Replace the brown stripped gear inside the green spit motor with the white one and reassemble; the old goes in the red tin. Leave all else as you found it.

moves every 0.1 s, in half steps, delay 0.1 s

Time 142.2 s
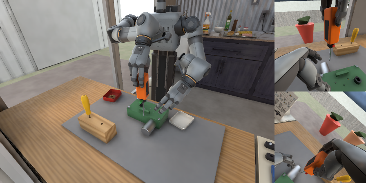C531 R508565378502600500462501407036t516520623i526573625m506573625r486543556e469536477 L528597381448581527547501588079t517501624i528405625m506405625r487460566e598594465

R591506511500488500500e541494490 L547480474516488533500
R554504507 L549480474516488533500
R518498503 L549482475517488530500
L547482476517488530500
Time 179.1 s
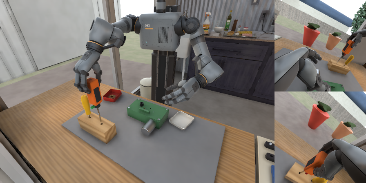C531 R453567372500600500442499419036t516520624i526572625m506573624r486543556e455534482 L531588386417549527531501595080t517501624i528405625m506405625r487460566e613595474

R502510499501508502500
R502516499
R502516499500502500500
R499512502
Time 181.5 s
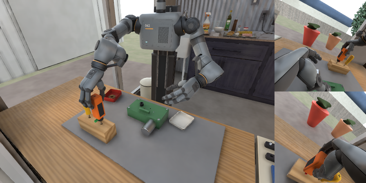C531 R453584372499600500439499421043t516516624i526575625m506576625r486543556e456541482 L531587386417549527531501595080t517501624i528405625m506405624r487460566e613595474

R500482500t500489500i501512500m500513500r500497506
R500462500t500488500i501513500m500514500r500497507
R500444500m500508499r500499505
R501438502t501497499i500504499r500500504
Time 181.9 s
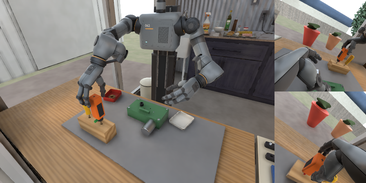C531 R453577371499600500439499421069t516504624i527589625m506590625r487540564e456538482 L531587386417549527531501595080t517501624i528405625m506405625r487460566e613595474

R502444508
R516462533r500500502
R530480560e439512534
R535490577e435518542
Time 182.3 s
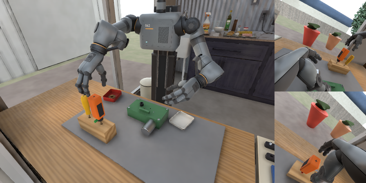C531 R457568378499600499439499421070t517504623i528590624m506590624r487540566e449537485 L531588386417549527531500595080t517501624i528405625m506405625r487460566e613595474

R536490581e445514539
R540490580
R538492572
R523494545
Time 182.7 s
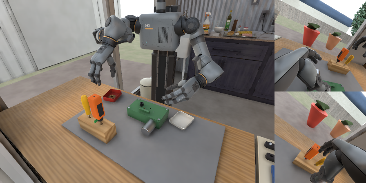C531 R464566394499600499439498421070t517504623i528590624m506590624r487540567e439541494 L531587386417549527531501595080t517501624i528405625m506405625r487460566e613595474

R507500519
hold
hold
hold
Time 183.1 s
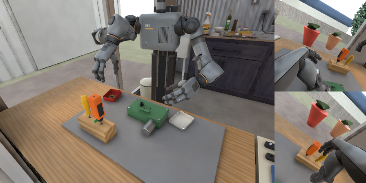C531 R465566397499600500439499421070t517504623i528590624m506590624r487540567e438541495 L531587386417549527531501595080t517501624i528405625m506405625r487460566e613595474

hold
R502500499
hold
hold
hold
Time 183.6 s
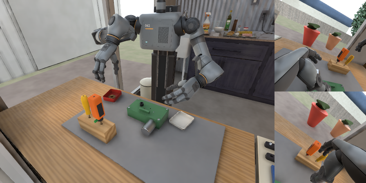C531 R466566397500600500439500421070t517504623i528590624m506590624r487540567e438541495 L531587386417549527531501595080t517501624i528405625m506405624r487460566e613595474

hold
hold
hold
hold
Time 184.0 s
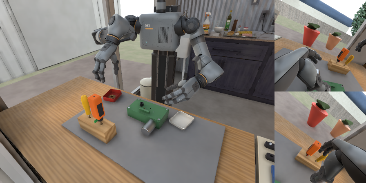C531 R466566397500600500439500421070t517504623i528590624m506590624r487540567e438541495 L531587386417549527531501595080t517501624i528405625m506405625r487460566e613595474

hold
hold
hold
hold
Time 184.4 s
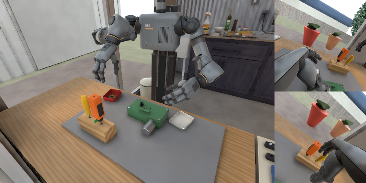C531 R466566397500600500439500421070t517504623i528590624m506590624r487540567e438541495 L531587386417549527531501595080t517501624i528405625m506405625r487460566e613595474

done
